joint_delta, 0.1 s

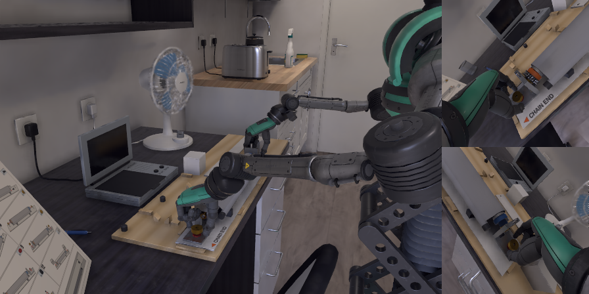R joints 15 43 -21 105 44 -53 -2, 509 -221 46, 9 3 -100, 88 46 9, 19, tips 14 23 124, 16 71 125, 6 43 72, -10 41 63, -21 40 57. L joints 34 70 -53 106 45 -35 32, 501 300 46, 8 -2 -100, -97 25 -8, 20, tips 16 -22 125, 15 -71 125, 6 -44 71, -10 -41 61, -22 -39 56. Torso joints 266. Base. Camera 182 1004 511, 33 -89 -33, -94 -35 0

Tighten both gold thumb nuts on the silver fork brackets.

R575535456412746487202501t500500500i500499500m500500501r500500502l500500503 L432435579542289314780501t500500500i500500500m500500503r500500502l501500503 B500500500
